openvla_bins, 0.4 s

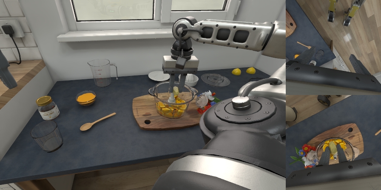R 125 -23 525, 0 83 56, -100 0 1, 23. L -221 6 148, 0 82 58, -58 47 -66, 110. Camera 461, 0 -82 -57

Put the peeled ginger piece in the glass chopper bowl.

131 122 137 130 131 131 45 128 128 128 128 128 128 255
